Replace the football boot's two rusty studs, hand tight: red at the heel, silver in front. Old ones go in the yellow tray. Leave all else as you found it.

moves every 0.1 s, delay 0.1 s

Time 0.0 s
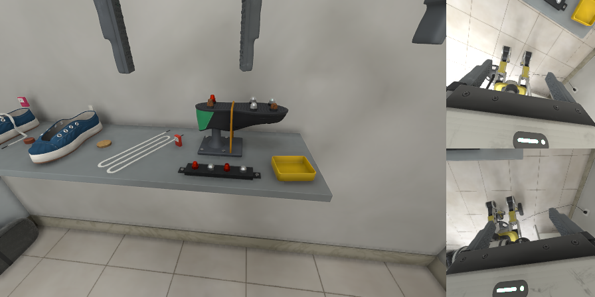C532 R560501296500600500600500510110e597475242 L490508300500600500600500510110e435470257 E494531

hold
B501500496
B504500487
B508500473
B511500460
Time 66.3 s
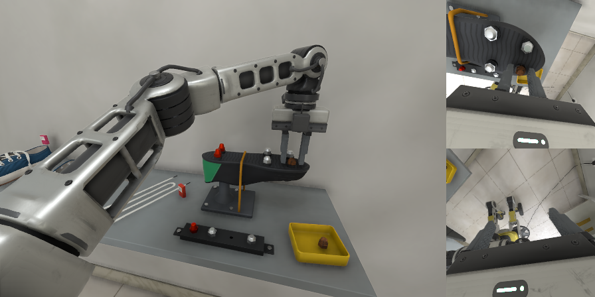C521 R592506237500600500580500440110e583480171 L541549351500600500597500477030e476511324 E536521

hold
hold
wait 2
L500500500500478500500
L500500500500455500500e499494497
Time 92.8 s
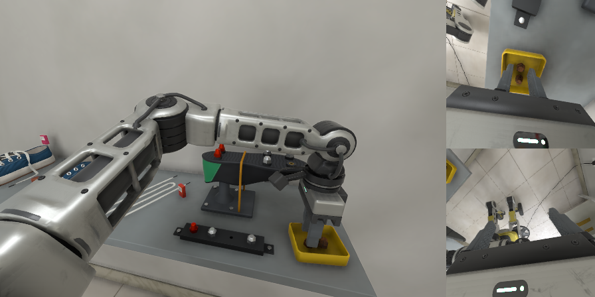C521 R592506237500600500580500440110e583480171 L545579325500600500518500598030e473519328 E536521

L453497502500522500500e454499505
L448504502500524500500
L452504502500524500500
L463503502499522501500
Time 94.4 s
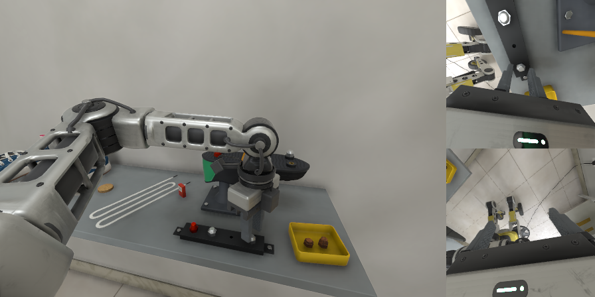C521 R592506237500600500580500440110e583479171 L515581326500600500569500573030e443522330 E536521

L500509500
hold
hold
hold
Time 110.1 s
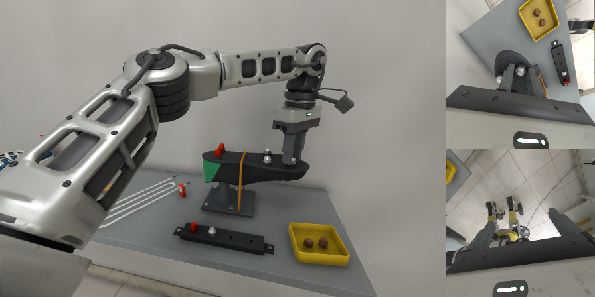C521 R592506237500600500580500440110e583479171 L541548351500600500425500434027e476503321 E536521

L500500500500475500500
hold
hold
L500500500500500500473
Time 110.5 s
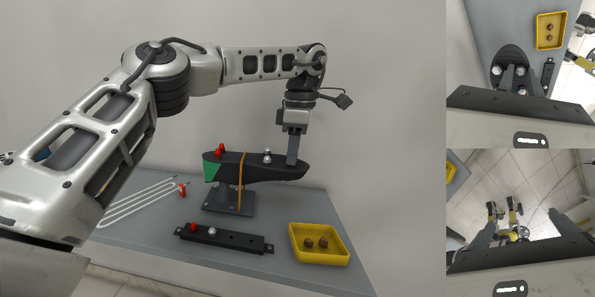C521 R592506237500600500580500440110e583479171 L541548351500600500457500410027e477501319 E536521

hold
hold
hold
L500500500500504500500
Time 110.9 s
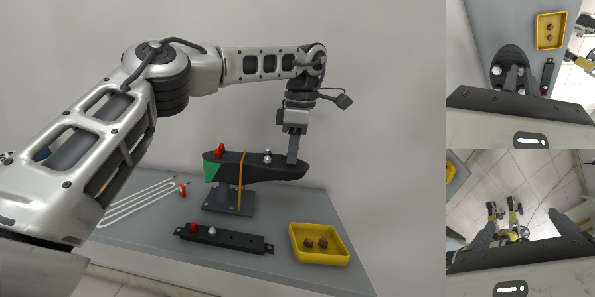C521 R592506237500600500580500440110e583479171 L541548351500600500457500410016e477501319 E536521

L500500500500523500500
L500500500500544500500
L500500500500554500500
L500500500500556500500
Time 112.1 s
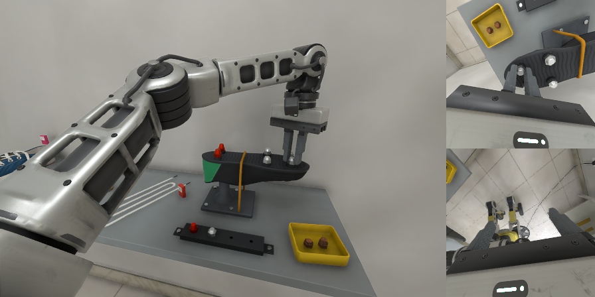C521 R592506237500600500580500440110e583480171 L541549351500600500436500577016e476507323 E536521

L499500500500556500500
L499500500500555500500
L499500500500555500500
L499500500500556500500
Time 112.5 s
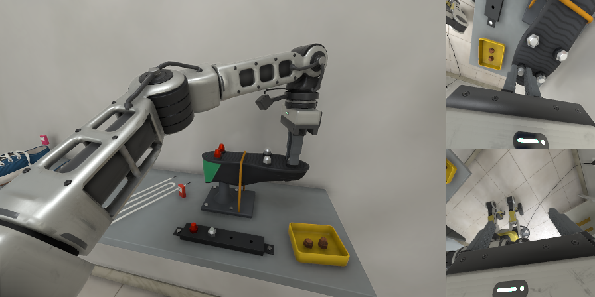C521 R592506237500600500580500440110e583480171 L541549351500600500514500599016e476510324 E536521

L499500500500556500500
L499500500500556500500e500501500
L499500500500556500500
L499500500500556500500
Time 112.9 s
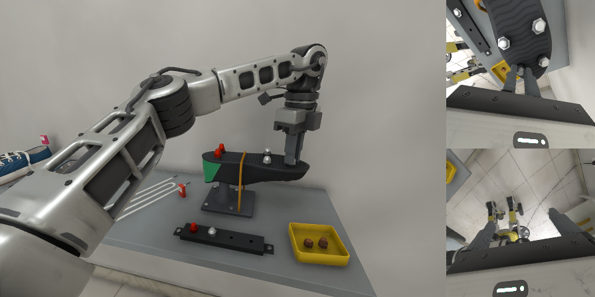C521 R592506237500600500580500440110e583480171 L541549351500600500583500556016e476511325 E536521

L499500500500555500500
L500500500500555500500
L500500501500556500500
L500500500500555500500
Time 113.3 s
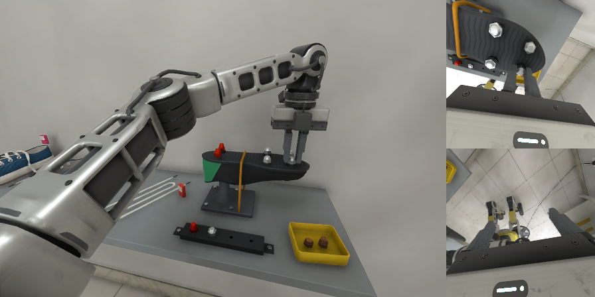C521 R592506237500600500580500440110e583479171 L541548351500600500597500477016e476513325 E536521

L500500500500550500500
L500500500500541500511
L500500500500524500500
L500500500500509500500
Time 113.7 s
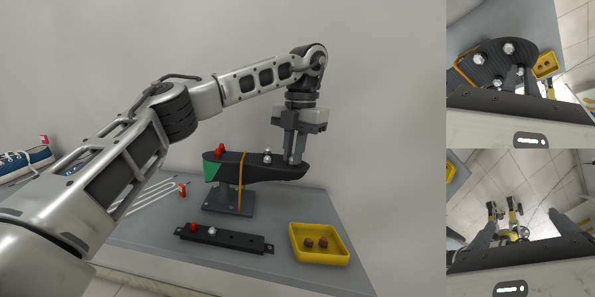C521 R592506237500600500580500440110e583479171 L541548351500600500557500418027e477514326 E536521

hold
L500500500
hold
hold
L500500500500477500500e499495499
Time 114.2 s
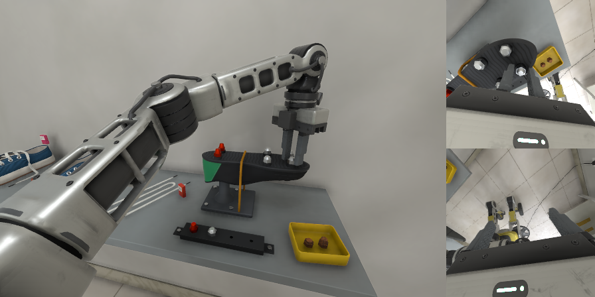C521 R592506237500600500580500440110e583479171 L541548351500600500550500414027e477514326 E536521

L500500500500453500500
L500500500500445500500
L500501500500445500500
L500500500500444500500
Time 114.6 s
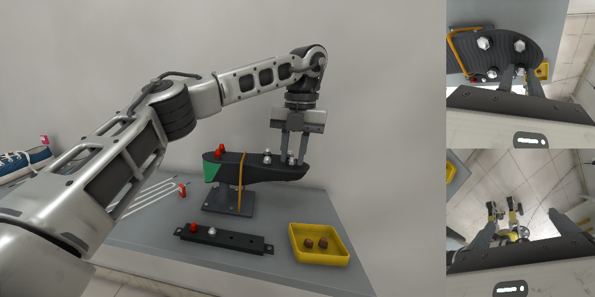C521 R592506237500600500580500440110e583480171 L541549351500600500592500461027e476513325 E536521

L500500500500444500500
L500500500500444500500
L500500500500444500500e499494497
L500499500500444500500
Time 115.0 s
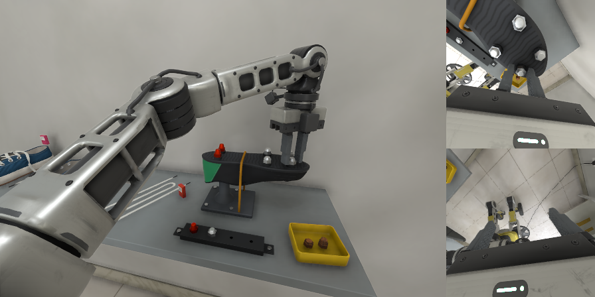C521 R592506237500600500580500440110e583480171 L541549351500600500591500542027e476512325 E536521

L500499500500444500500
L500500500500444500500
L500501500500445500500
L500500500501445500500
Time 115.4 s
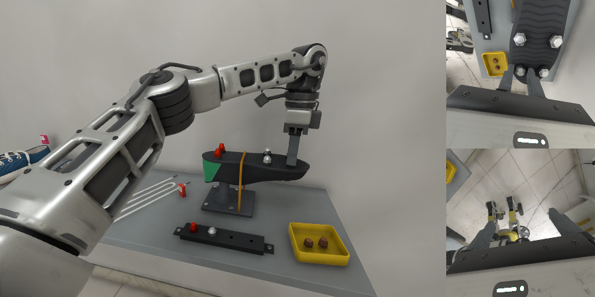C521 R592506237500600500580500440110e583479171 L541549351500600500529500596027e476510324 E536521

L500500500501444500500
L500500500500444500500e499493497
L500500500500444499500
L500500500500444499500
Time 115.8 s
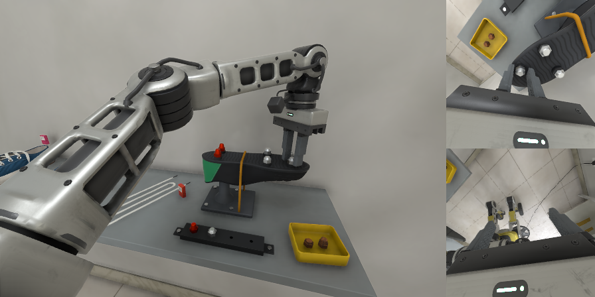C521 R592506237500600500580500440110e583480171 L541549351500600500449500586027e476508323 E536521

L500500500500444500500
L500499500500444500500
L500500500500444500500
L500500500500445500500
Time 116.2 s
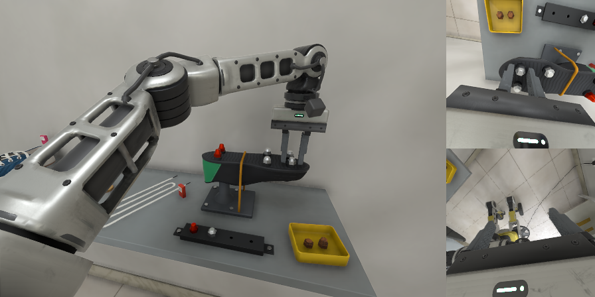C521 R592506237500600500580500440110e583480171 L541549351500600500402500520027e476506322 E536521

L500500500500445500500e502493495
L500500500500444500500
L500500500500444500500
L500500500500446500500
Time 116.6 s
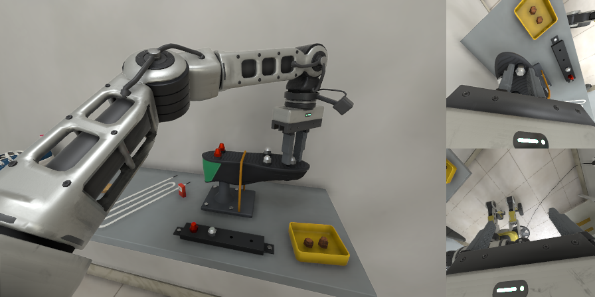C521 R592506236500600500580500440110e583479171 L541549351500600500419500441027e476503321 E536521

L500500500500452500500
L500500500500471500500
L500500500500489500500
hold
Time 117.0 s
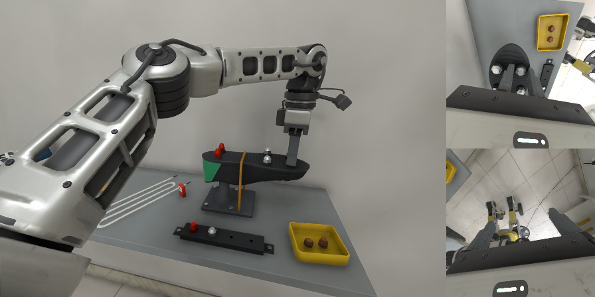C521 R592506237500600500580500440110e583479171 L541549351500600500463500407027e477502320 E536521

L500500500500501500486
L500500500500501500500
hold
hold
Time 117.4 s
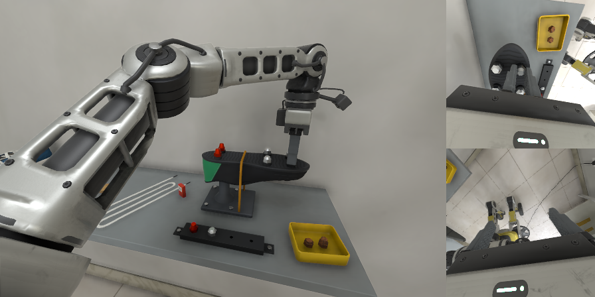C521 R592506237500600500580500440110e583479171 L541549351500600500463500407017e477502320 E536521

L500500500500504500500
L500500500500522500496
L500500500500542500500
L500500500500552500500
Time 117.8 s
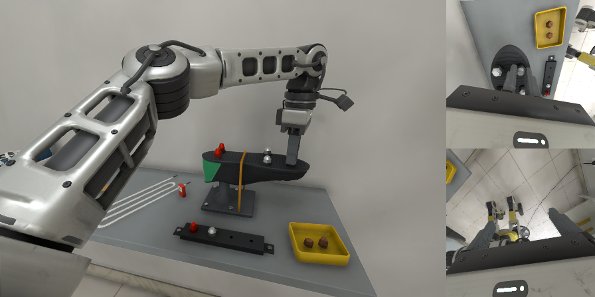C521 R592506237500600500580500440110e583479171 L541549351500600500443500418017e477502320 E536521

L500500500500555500500
L500500500500555500500e499503502
L500500500500554500500
L500500500500554500500
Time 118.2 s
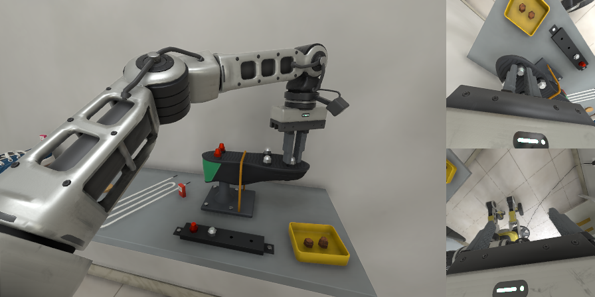C521 R592506237500600500580500440110e583479171 L541549351500600500401500484017e476505321 E536521

L500500500500554500500
L499500500500554500500
L499500500500555500500
L499500500500555501500
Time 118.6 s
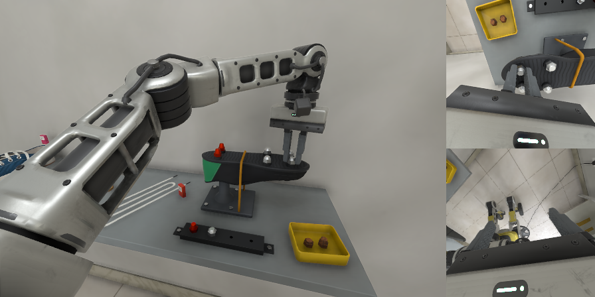C521 R592506237500600500580500440110e583479171 L541549351500600500421500561017e476507323 E536521

L499500500500554501500
L499500500500554500500e500502502
L499500500500554500500
L499500500500554501500
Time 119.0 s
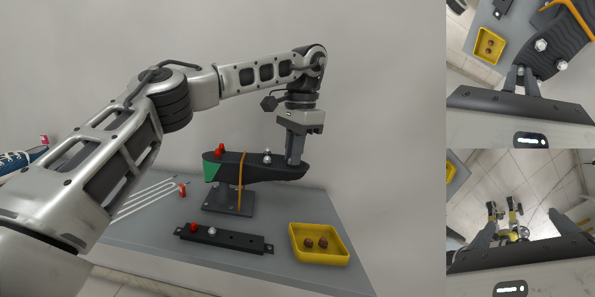C521 R592506237500600500580500440110e583480171 L541549351501600500490500599017e476509324 E536521

L499500500500554501500
L499500500500555500500
L499500500500555500500
L499500501500554500500
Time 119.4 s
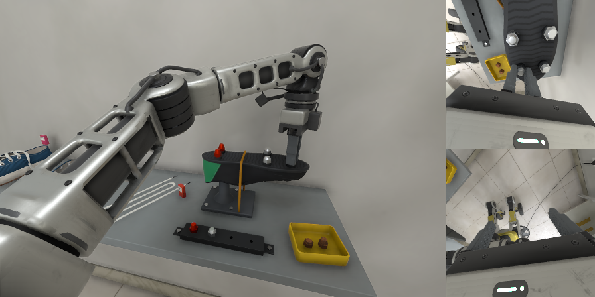C521 R592506237500600500580500440110e583480171 L541549351500600500565500576017e476511325 E536521

L499500501500554500500
L499500501501554500500e499499500
L499500501501553500500
L500500501500548500500
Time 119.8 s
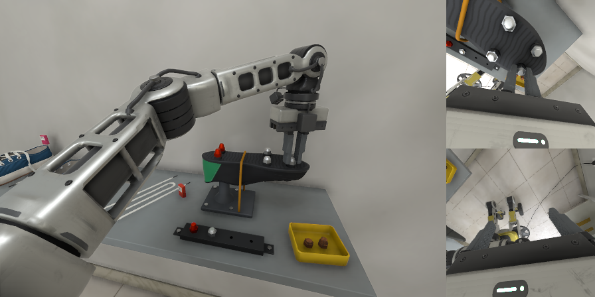C521 R592506237500600500580500440110e583480171 L541549351500600500600500505017e476512325 E536521

L500500501500542500500
L500500501501535500500
L500500501501528500500
L500500501500521500500
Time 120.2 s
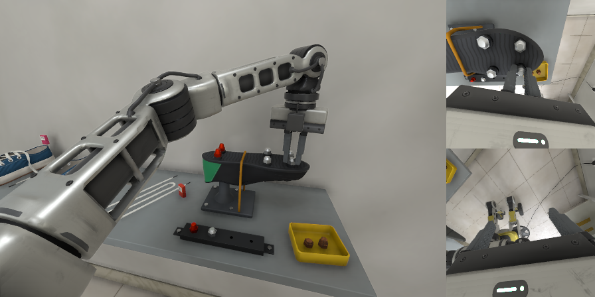C521 R592506237500600500580500440110e583479171 L541549351500600500586500449017e476513325 E536521

L500500500500516500505
L499500500500510500500
hold
hold
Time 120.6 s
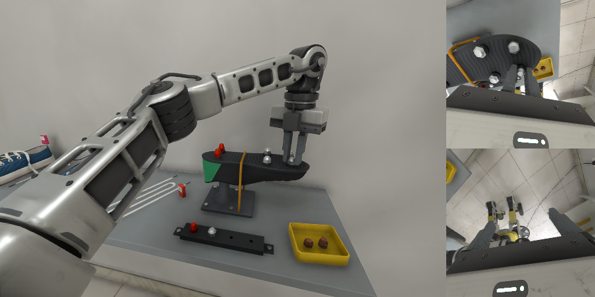C521 R592506237500600500580500440110e583479171 L541549351500600500576499435017e476514326 E536521

hold
hold
L500500500500500500500
hold
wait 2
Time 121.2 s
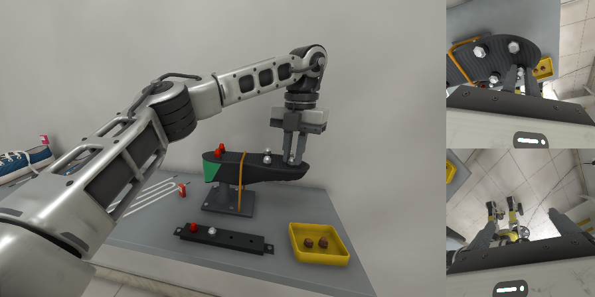C521 R592506237500600500580500440110e583480171 L541549351500600500577500436017e477514326 E536521

L500500500500500500500
hold
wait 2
L500500500500501500510
hold
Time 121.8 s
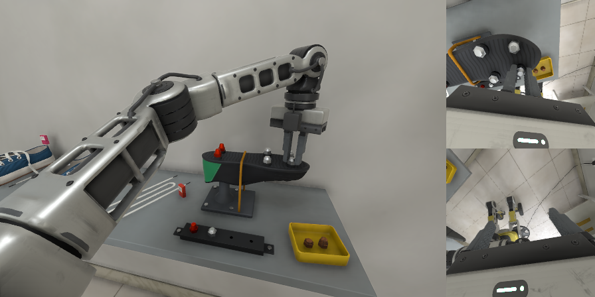C521 R592506237500600500580500440110e583479171 L541549351500600500577500436020e477514326 E536521

hold
hold
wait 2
L499493500500502500500
L499484499500502500540
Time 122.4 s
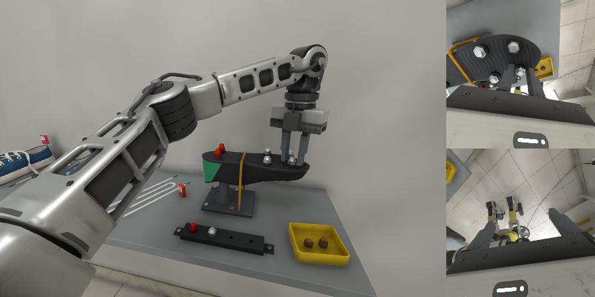C521 R592506237500600500580500440110e583479171 L541549351500600500576500435027e477514326 E536521

L499473498500501500540
L499466496500500500540
L497463488500500500540
L495464478501500500540e496476489
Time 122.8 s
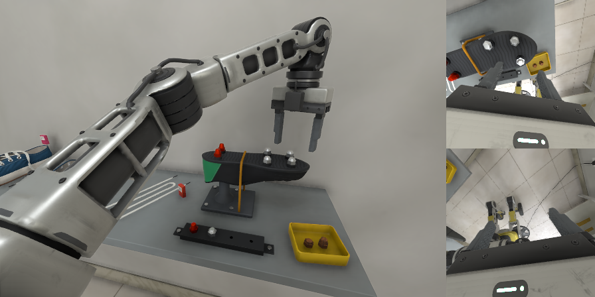C521 R592506237500600500580500440110e583479171 L541536349500600500575499434085e479509323 E536521

L493471471e487473489
L492480468e483475490
L493488474499500501500e486482492
L496493482e492489494
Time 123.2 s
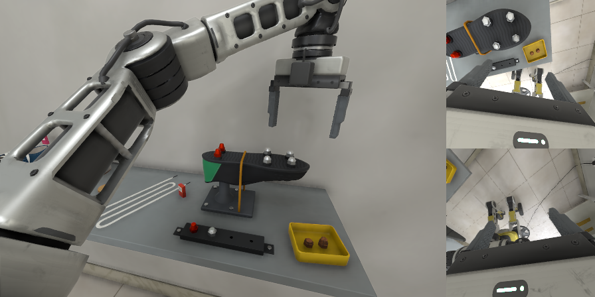C521 R592506237500600500580500440110e583479171 L538525337500600501575500434110e474499318 E536521

L499497491
hold
hold
L500500500
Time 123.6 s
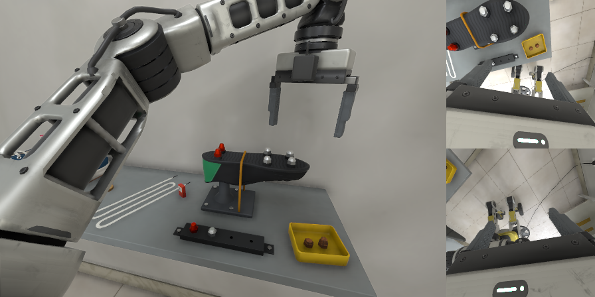C521 R592506237500600500580500440110e583479171 L537524334500600500575500434110e472496317 E536521

hold
hold
hold
hold
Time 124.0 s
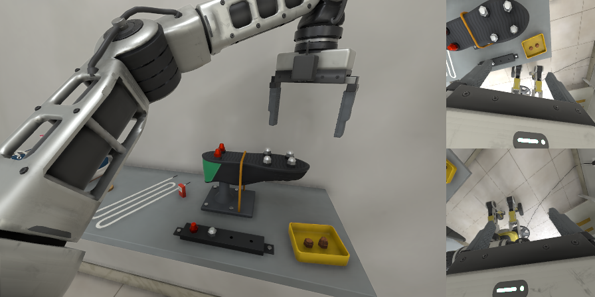C521 R592506237500600500580500440110e583479171 L537524334500600500575500434110e473496317 E536521

hold
hold
hold
hold
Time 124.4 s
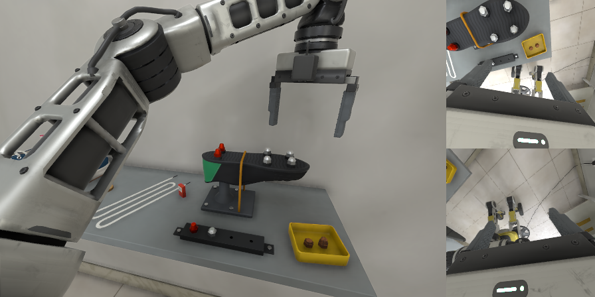C521 R592506237500600500580500440110e583479171 L537524334500600500575500434110e473496317 E536521

done
